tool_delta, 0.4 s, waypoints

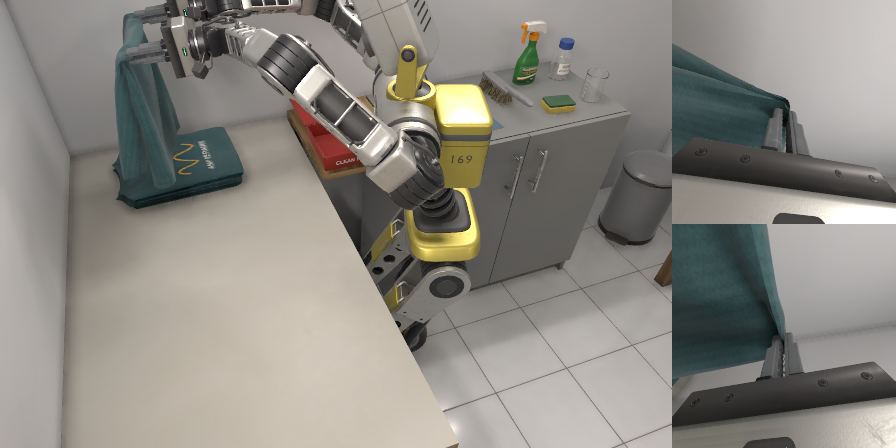R -466 490 1252, -97 9 -20, -9 -100 -3, 4. L -423 488 1043, -98 9 -20, -8 -100 -2, 7. Base. Camera 1748, -1 68 73, 100 1 0

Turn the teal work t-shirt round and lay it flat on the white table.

R405456471506486502498 L400454446507468504501 B500500500
